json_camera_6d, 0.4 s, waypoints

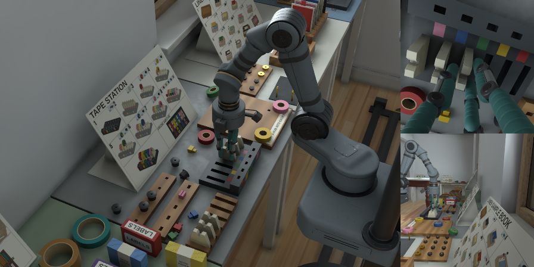R 88 61 1691, 2 74 67, 59 54 -61, 27. Base. Camera 1232, -1 -74 -67
{"arm": {"position": [0.088, 0.061, 1.691], "rotation": [0.810, -0.400, 0.428, 0.586, 0.535, -0.609], "gripper": 0.027}, "base": [0.000, 0.000, 0.000]}

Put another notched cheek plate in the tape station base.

{"arm": {"position": [0.086, 0.032, 1.656], "rotation": [0.810, -0.399, 0.429, 0.586, 0.536, -0.608], "gripper": 0.028}, "base": [0.000, 0.000, 0.000]}
